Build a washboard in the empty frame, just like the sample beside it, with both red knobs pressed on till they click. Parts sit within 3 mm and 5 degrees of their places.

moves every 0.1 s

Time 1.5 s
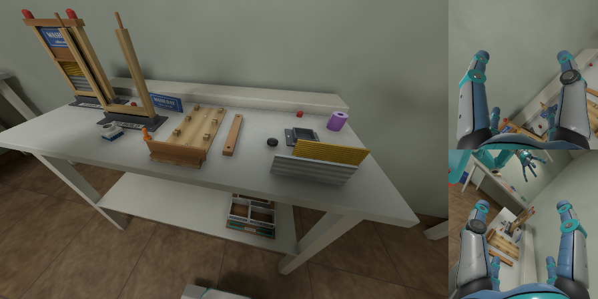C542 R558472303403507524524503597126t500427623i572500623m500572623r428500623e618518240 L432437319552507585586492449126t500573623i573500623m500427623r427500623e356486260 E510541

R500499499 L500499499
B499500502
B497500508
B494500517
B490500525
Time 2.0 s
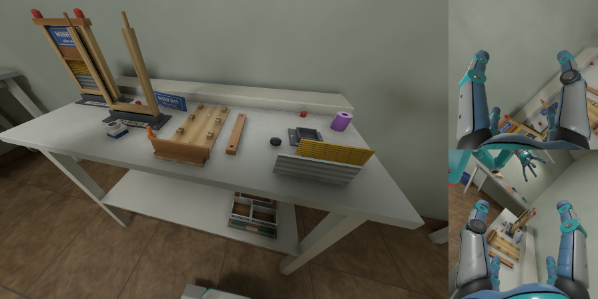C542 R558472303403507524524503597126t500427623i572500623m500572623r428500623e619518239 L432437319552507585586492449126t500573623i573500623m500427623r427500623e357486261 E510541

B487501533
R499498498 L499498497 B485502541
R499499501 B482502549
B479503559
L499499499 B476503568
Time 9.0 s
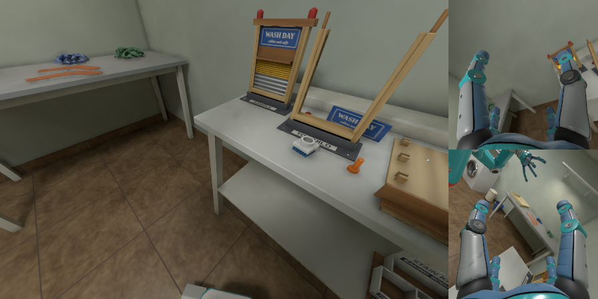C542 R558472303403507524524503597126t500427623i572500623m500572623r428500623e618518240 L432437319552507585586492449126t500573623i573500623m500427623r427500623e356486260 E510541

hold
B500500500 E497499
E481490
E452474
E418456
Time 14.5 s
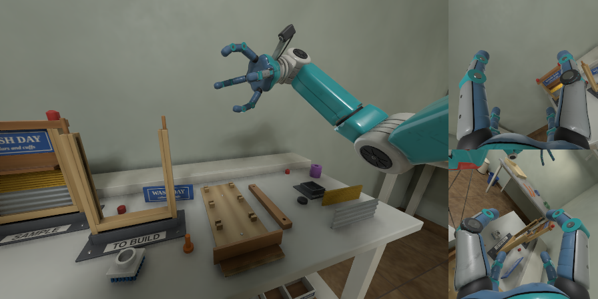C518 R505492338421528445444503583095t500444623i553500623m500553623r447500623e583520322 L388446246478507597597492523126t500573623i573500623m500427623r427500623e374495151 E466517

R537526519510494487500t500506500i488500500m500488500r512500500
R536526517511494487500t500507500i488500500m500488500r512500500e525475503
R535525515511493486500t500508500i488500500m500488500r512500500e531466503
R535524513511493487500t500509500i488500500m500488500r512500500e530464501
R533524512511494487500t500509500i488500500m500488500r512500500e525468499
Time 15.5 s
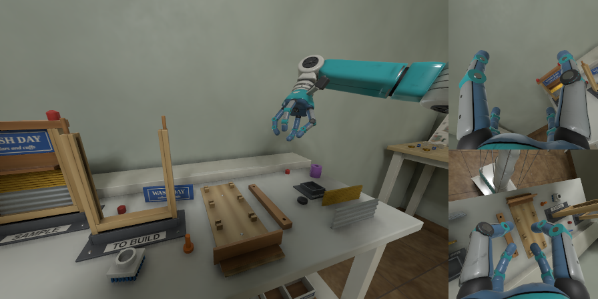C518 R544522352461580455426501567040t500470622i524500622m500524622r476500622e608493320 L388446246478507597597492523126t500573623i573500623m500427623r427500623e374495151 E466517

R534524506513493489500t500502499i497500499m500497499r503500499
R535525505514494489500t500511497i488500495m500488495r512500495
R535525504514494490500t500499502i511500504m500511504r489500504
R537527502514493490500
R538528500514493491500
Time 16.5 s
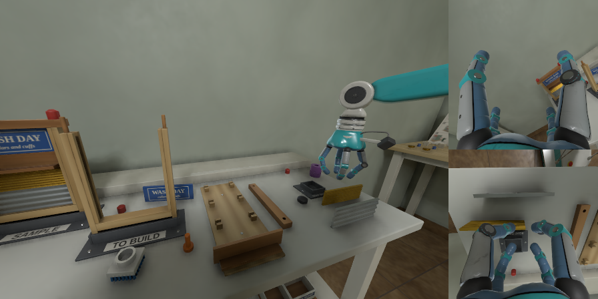C518 R586551349498600495413500549039t500474623i526500623m500526623r474500623e630482298 L388446246478507597597492523126t500573623i573500623m500427623r427500623e374495151 E466517

R519510481505498497500
R511505484503499498500
R506503487502500499500
R503500493
hold
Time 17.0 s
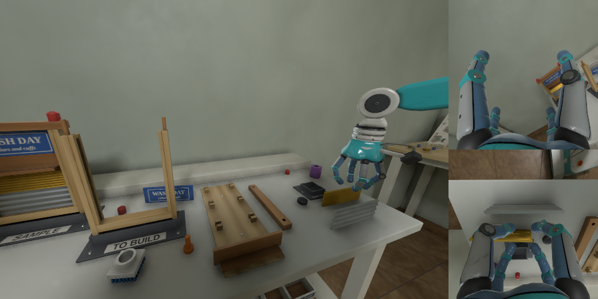C518 R590554343500600500412500548039t500474623i526500623m500526623r474500623e635484289 L388447246478507597597492523126t500573623i573500623m500427623r427500623e374496151 E466517

R500499499
hold
hold
hold
hold
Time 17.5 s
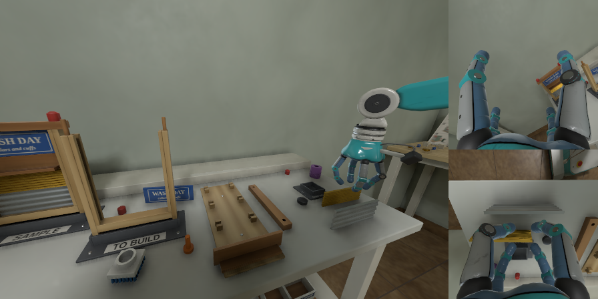C518 R590554343500600500412500548039t500474623i526500623m500526623r474500623e635484289 L388447246478507597597492523126t500573623i573500623m500427623r427500623e374496151 E466517

R501498500
hold
R500498499
hold
hold
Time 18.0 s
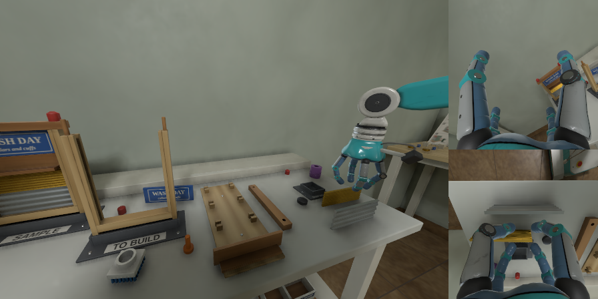C518 R590554343500600500412500548039t500474623i526500623m500526623r474500623e635484289 L388447246478507597597492523126t500573623i573500623m500427623r427500623e374496151 E466517

R502506488
R504515478500499500500
R504524482
R502530491
R500527498
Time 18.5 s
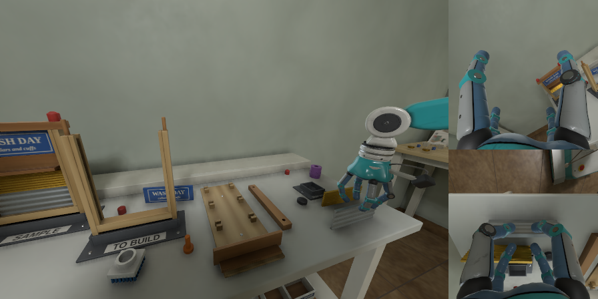C518 R591566336500600500412500547039t500474623i526500623m500526623r474500623e637488284 L388447246478507597597492523126t500573623i573500623m500427623r427500623e374496151 E466517

R500519500
R500508500
R501501499
hold
R500499500
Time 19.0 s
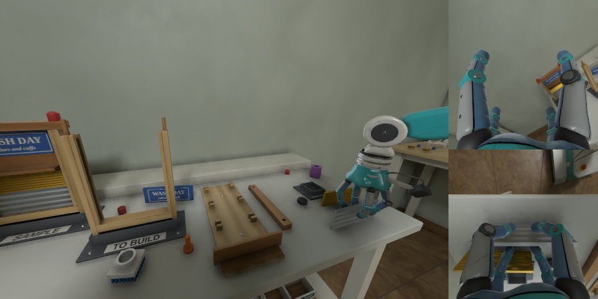C518 R592570336500600500412500547039t500474623i526500623m500526623r474500623e636491285 L388447246478507597597492523126t500573623i573500623m500427623r427500623e374496151 E466517

Rt500504500i496500500m500496500r504500500
Rt500505500i495500500m500495500r505500500
R500500499t500505500i495500500m500495500r505500500
Rt500505500i495500500m500495500r505500500
Rt500505500i495500500m500495500r505500500
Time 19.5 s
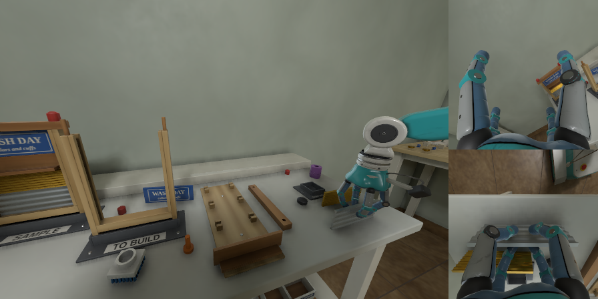C518 R591570336500600500412500547026t500481623i520500623m500520623r480500623e636491285 L388447246478507597597492523126t500573623i573500623m500427623r427500623e374496151 E466517

Rt500505500i495500500m500495500r505500500
Rt500505500i494500500m500494500r506500500
Rt500505500i494500500m500494500r506500500
Rt500505500i494500500m500494500r506500500
Rt500505500i494500500m500494500r506500500
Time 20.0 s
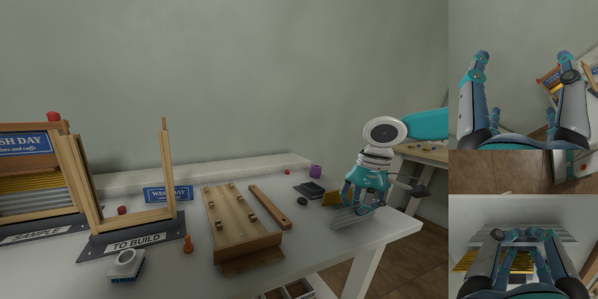C518 R591570336500600500412500547013t500488624i513500624m500513624r487500624e636491285 L388447246478507597597492523126t500573623i573500623m500427623r427500623e374496151 E466517

Rt500500499i494500499m500499499r502500499
Rt500504497i493500496m500493496r507500496
Rt500511494i485500491m500484491r516500491
Rt500516491i478500485m500476485r524500485
R500496500t500516490i477500484m500476484r524500484
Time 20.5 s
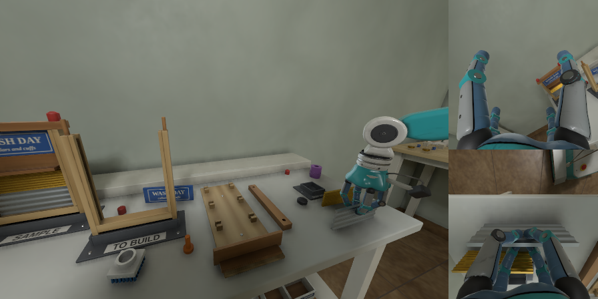C518 R591570336500600500412500547008t500490622i510500623m500511623r489500623e636491285 L388447246478507597597492523126t500573623i573500623m500427623r427500623e374496151 E466517

R500490500t500515491
R500483500
R500473501
R499464503
R493460509
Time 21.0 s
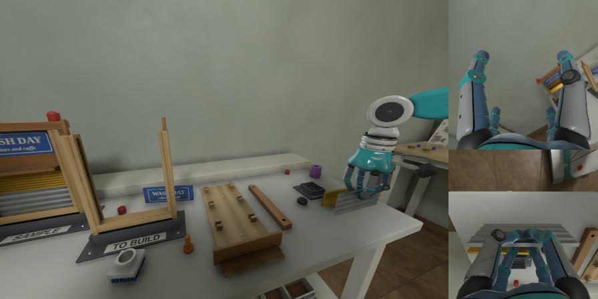C518 R591557337500600500412500547008t500490622i510500623m500511623r489500623e637486284 L388447246478507597597492523126t500573623i573500623m500427623r427500623e374496151 E466517

R485460517
R475461520
R468463518
R465468514e479466530
R465472510e475456527
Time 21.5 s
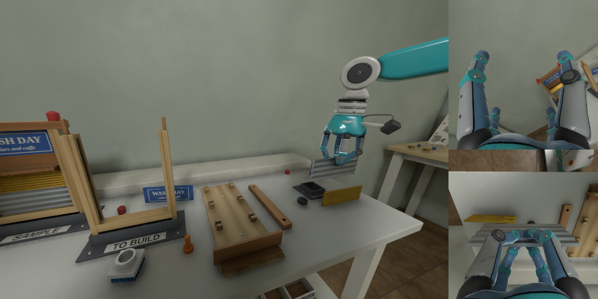C518 R575537347500600500412500547007t500490622i510500623m500511623r489500623e629472298 L388447246478507597597492523126t500573623i573500623m500427623r427500623e374496151 E466517

R472477508500501500500e480472520
R479483505e489500514
R482487504e494513512
R482488503e493516513
R481488503
